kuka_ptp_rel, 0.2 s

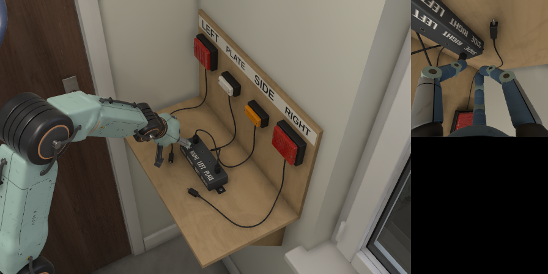R joints -27 7 118 25 8 -111, 463 269 94, 50 38 -78, -43 89 16, 18, tips 0 -34 147, 7 4 147, -7 4 147. Torso joints 164. Base. Camera 108 -615 1109, 31 60 -73, 89 -46 0

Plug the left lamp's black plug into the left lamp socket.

PTP_REL {A1 0.93, A2 0.24, A3 -3.57, A4 -2.58, A5 9.33, A6 -1.61}
GRIP(17.2)
